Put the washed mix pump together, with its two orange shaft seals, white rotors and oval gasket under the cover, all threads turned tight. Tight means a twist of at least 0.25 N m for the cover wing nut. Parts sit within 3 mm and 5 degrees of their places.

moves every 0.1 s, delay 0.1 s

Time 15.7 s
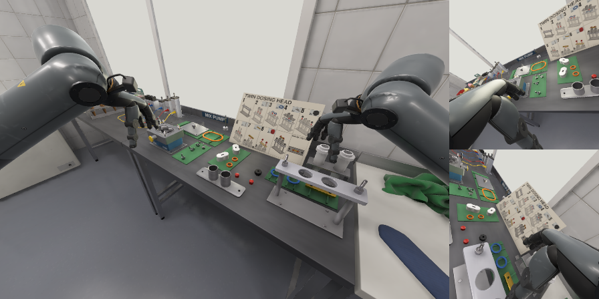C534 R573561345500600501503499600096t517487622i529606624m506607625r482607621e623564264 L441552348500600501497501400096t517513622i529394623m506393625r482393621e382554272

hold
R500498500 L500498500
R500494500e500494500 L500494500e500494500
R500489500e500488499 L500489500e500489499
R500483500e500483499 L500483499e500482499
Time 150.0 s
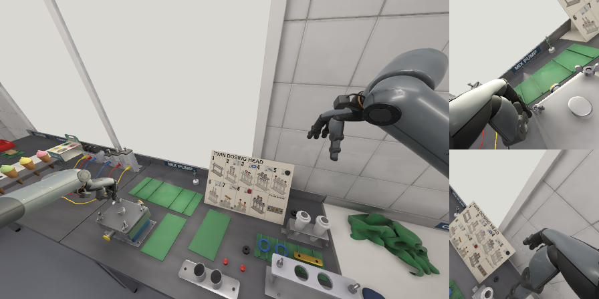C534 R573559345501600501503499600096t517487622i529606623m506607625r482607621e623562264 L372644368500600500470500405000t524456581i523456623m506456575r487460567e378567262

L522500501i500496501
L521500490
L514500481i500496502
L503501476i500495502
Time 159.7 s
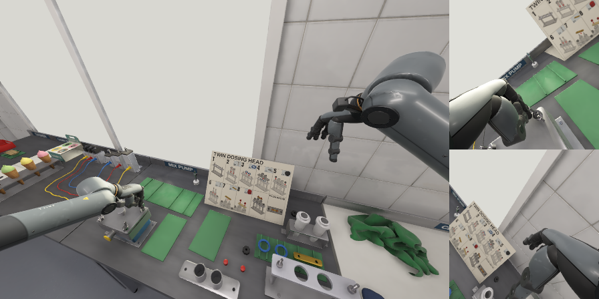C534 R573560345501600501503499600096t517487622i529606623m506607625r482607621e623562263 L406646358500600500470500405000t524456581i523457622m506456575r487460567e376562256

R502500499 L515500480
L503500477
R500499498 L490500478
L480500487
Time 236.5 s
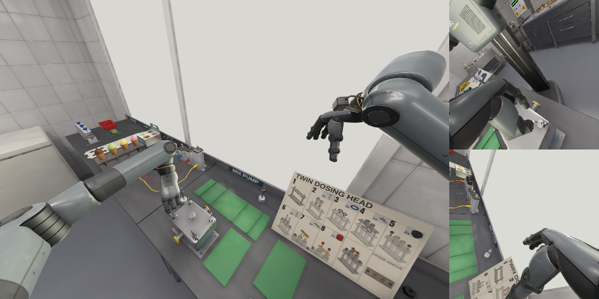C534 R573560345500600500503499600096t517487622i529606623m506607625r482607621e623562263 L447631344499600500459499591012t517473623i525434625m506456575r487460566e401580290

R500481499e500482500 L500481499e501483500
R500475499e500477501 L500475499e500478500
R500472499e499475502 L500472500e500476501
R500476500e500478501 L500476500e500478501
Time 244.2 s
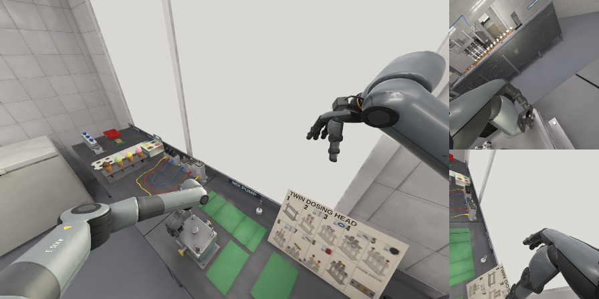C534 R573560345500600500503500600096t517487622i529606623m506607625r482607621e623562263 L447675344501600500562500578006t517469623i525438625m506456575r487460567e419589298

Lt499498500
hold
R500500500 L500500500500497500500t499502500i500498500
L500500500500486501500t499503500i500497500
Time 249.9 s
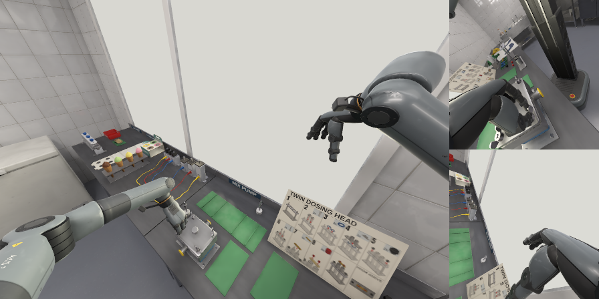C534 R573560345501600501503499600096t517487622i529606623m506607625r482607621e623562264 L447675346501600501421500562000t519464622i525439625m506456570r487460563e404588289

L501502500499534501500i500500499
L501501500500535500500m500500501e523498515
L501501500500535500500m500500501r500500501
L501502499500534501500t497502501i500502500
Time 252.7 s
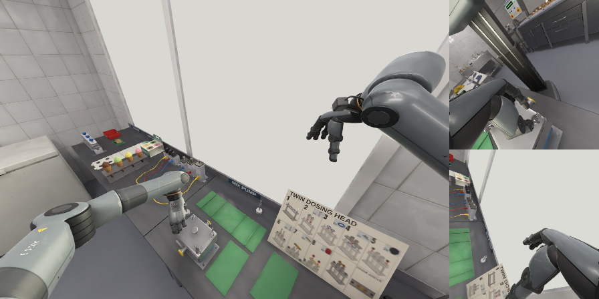C534 R573560345500600500503500600096t517487622i529606623m506607625r482607621e623562263 L447669345499600500459500591012t517473624i525434625m506456575r487460567e410585295

L499498499500466500500
L500498499500467500500
L500498500501466500500e475494480
L499498501501466500500
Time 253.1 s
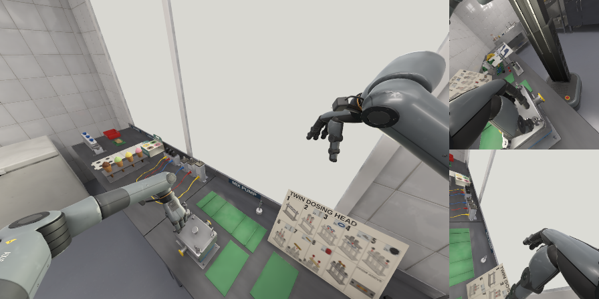C534 R573560345500600500503500600096t517487622i529606623m506607625r482607621e623562263 L447668345499600500416499554012t517473624i525434625m506456575r487460567e398583286

L498499501500467500500
L499499501500467499500
L499500501501466500500e480489480
L498501500501466500500
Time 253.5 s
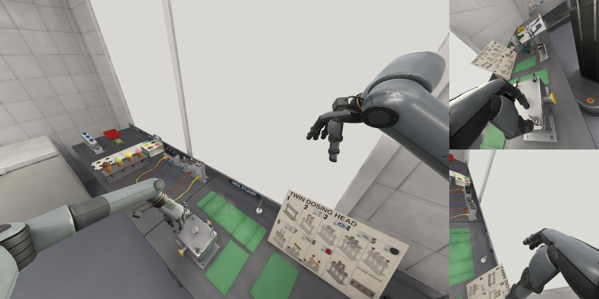C534 R573560345500600500503500600096t517487622i529606623m506607625r482607621e623562263 L447667345499600499401500513012t517473624i525434625m506456575r487460567e391582279

L498502500500467500500
L498502501500466500500
L499502501501466500500
L500502500501467500500e491506479
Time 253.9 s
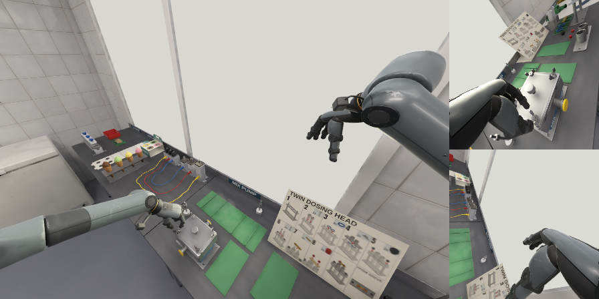C534 R573560345500600500503500600096t517487622i529606623m506607625r482607621e623562263 L445668346499600499407499463012t517473624i525434625m506456575r487460567e384576272

L501502499501468500500e494525471
L500502499500467500500
L499502500501468500500
L498502501501473501500
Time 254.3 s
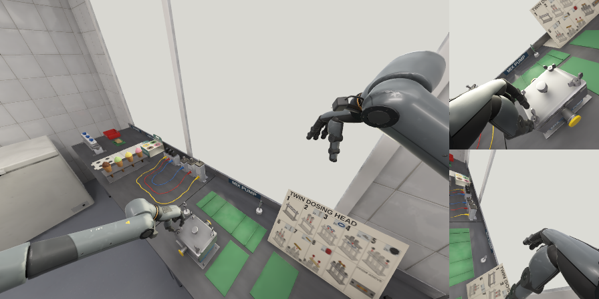C534 R573560345500600500503500600096t517487622i529606623m506607625r482607621e623562263 L446668346500600499435499424012t517473624i525434625m506456575r487460567e382583262

L499503501501480501500
L499502501501488500500
hold
hold
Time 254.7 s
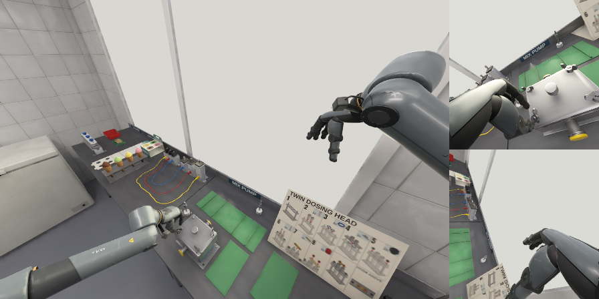C534 R573560345500600500503500600096t517487622i529606623m506607625r482607621e623562263 L445669346501600500461500408012t517473624i525434625m506456575r487460567e384593254

L500500500500500501500
hold
hold
hold
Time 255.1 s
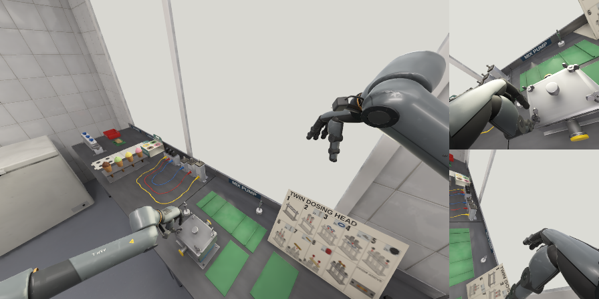C534 R573560345500600500503500600096t517487622i529606623m506607625r482607621e623562263 L445669346500600500461500408012t517473624i525434625m506456575r487460567e384593254

hold
L500502500500501500500t500498500i500501500
L500503499t500493498i499507498m500500499r500499499
L500503498500495500500t500497500i500503500m500500501r500499500
L499502498500489500500t501494499i500505499m500500499r500500499
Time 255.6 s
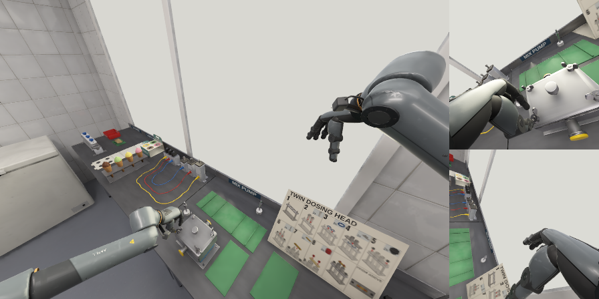C534 R573560345500600500503500600096t517487622i529606623m506607625r482607621e623562263 L445670346500600500463500407005t517469623i525439624m506456574r487460566e385595254

L499504499500490500500t501488497i499511497m500500497r500500497
L500507500t500501500i500499500m500500501r500500501
L501511499m500500501
L500514499499502500500t500508502m500500502r500500502
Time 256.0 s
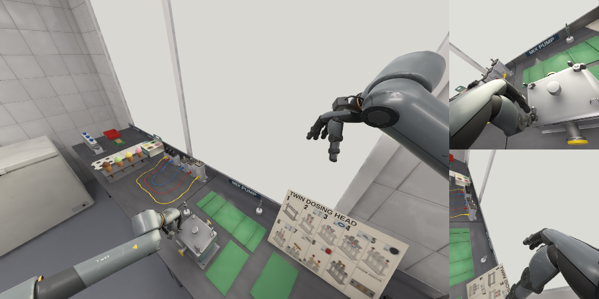C534 R573560345500600501503499600096t517487622i529606623m506607625r482607621e623562264 L445671346500600500472500404000t517463622i524442623m506456574r487460566e386598252

L499515498499514500500t500508502
L499515499498527500500t501508503
L498515500498533499500t502509503
L496515501498533499500t502507502
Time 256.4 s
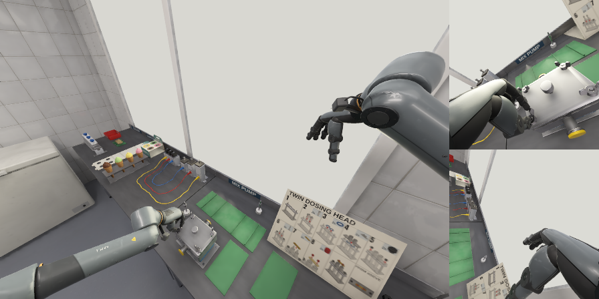C533 R573560345500600501503499600096t517487622i529606623m506607625r482607621e622563265 L446672348499600500442500419004t516467622i525438624m506456575r487460567e383589262

L494516501498531499500t502498500i500504499m500500499r500500499
L493516501499530499500t500492498i499509497m500500497r500500497
L494516501499530499500t499488497i499511496
L495515500498532499500t498496499i499507498m500500497r500500497
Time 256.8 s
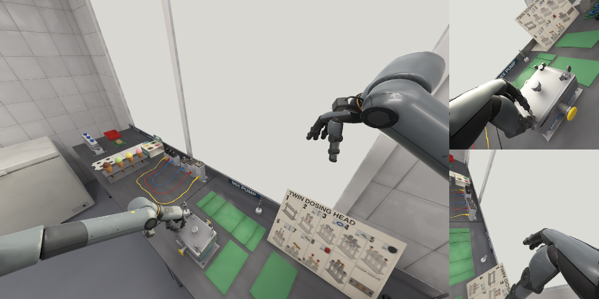C533 R573560345500600501503499600096t517487622i529606623m506607625r482607621e622562265 L446672348500600501415500447000t518464622i525439624m506456573r487460565e383578272

L494511497498533500500t500499500i500505499m500500497r500500497
R495499501 L492510495499534500500i500504500m500500497r500500497
L492510494499527501500t500503501i500501500m500500497r500499498
L492510494499514501500t500502501i500503500
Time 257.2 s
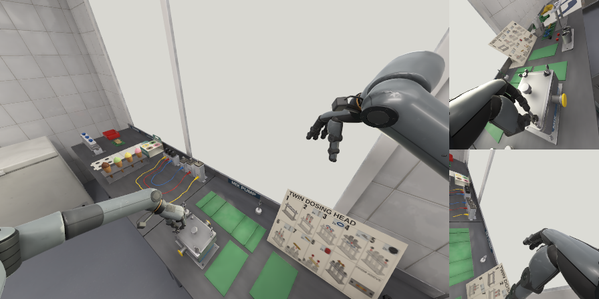C534 R573560345500600501503499600096t517487622i529606623m506607625r482607621e622562264 L447673347501600500400501491000t518461621i525441623m506456569r487459561e388581278

Lt500510503i501495502m500500506r500500506
L497503500t499513504m500500506r500501505
R501500499 L498503500t499516505i500495502m500500505r500501505
Lt499518504
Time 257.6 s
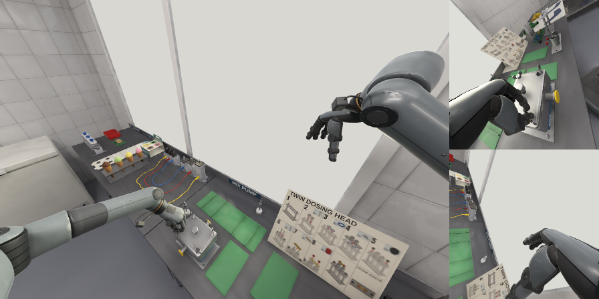C534 R573560345500600500503499600096t517487622i529606623m506607625r482607621e622562263 L447674346500600500400500498000t517461622i525437625m506456574r487460566e391582279

Lt499518503i500501500r500500501
Lt500517503
Lt500517502
Lt501506501
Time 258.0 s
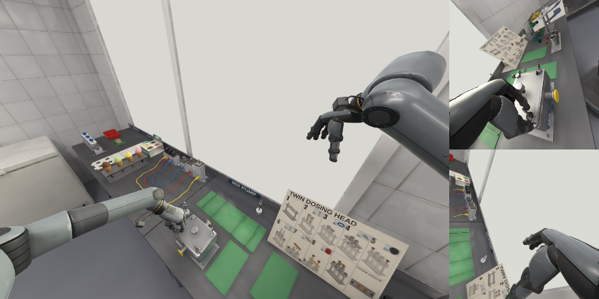C534 R573560345500600500503500600096t517487622i529606623m506607625r482607621e623562263 L446675346500600500400500498013t516476625i525437625m506456575r487460567e391583279

Lt500494499
Lt500490499
Li500501499 B500500500
Lt501495499
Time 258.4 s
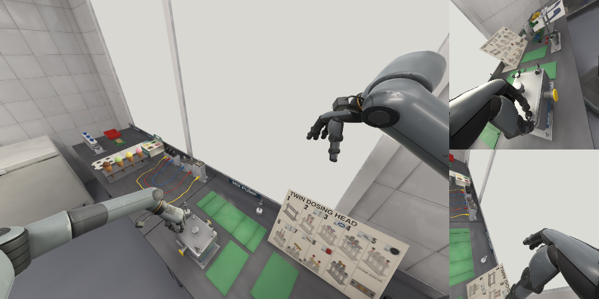C534 R573560345500600500503499600096t517487622i529606623m506607625r482607621e623562263 L446675346500600500400500498009t516472624i525438625m506456575r487460567e391583279

Lt501496499
Lt501496499
hold
L501500499500495500500t501501499i500497500
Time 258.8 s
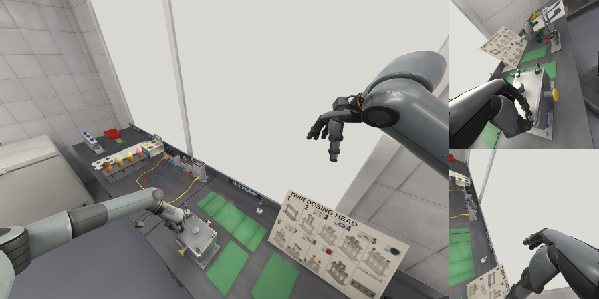C534 R573560345501600500503500600096t517487622i529606623m506607625r482607621e623562263 L446675346500600500400500498007t516470623i525437625m506456575r487460567e391583279

L500500500500481500500i500496500
L499499500500470501500t502502500
L498496499501468501500i500497501
L498493500501469500500i500497501
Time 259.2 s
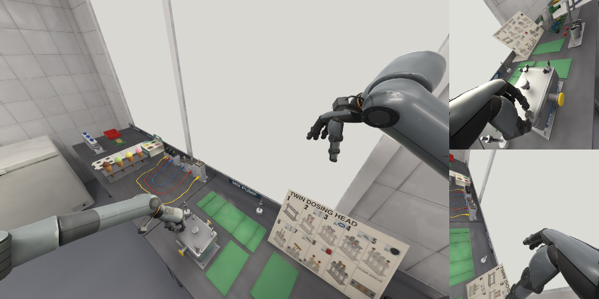C534 R573560345500600500503500600096t517487622i529606623m506607625r482607621e623562263 L446675346499600499405499469009t514471623i525435625m506456575r487460567e388580275

L499488500501469499500t505502501e487490483
L501484501501473499500t505502501e489501479
L501486501501487499500t505500500i500502499e494500488
L499492500500503500500t501499500
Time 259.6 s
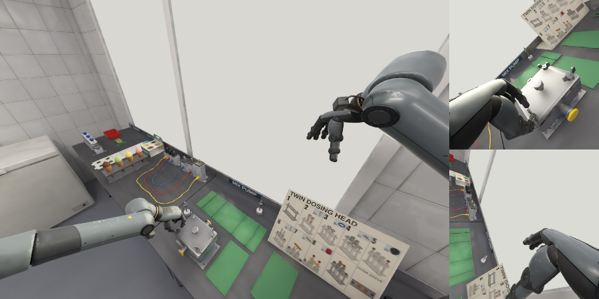C534 R573560345500600500503500600096t517487622i529606623m506607625r482607621e623562263 L446670346500600500424500435014t518474624i525432625m506456575r487460567e383577268

L499495501500516500500t498499500i500502500
L500498501499524500500i500501500
L502499502499528500500
L504500500499528500500
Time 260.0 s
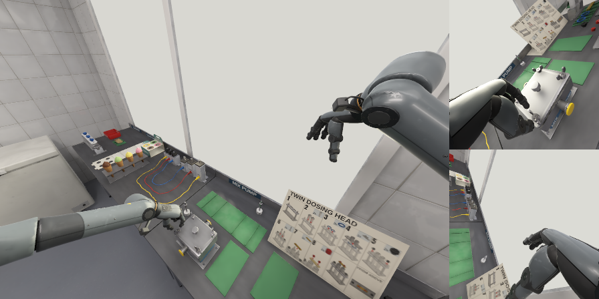C534 R573560345500600500503500600096t517487622i529606623m506607625r482607621e623562263 L446668346500600500408500461011t517473624i525434625m506456575r487460567e384573273

L503501499500522499500
L501502499500515499500
L500502499500508500500
hold
